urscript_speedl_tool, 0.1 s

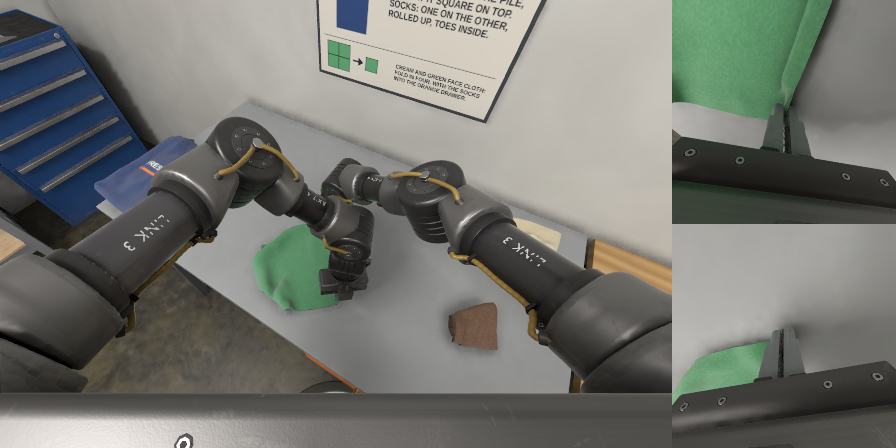R -20 720 533, -12 93 35, 99 7 15, 3. L 9 721 283, -8 100 -1, 98 8 16, 4. Base. Head 0 54. Camera 1560, 0 81 58, 100 0 0

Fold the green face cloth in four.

speedl(in_tool([-0.005, 0.038, -0.034, -0.15, -0.06, 0.30]), a=5) # right
rq_move(255) # right
speedl(in_tool([-0.001, -0.055, -0.029, -0.05, 0.02, 0.39]), a=5) # left
rq_move(239) # left
set_base([0.000, 0.000, 0.00])
set_head([0.00, 0.00])
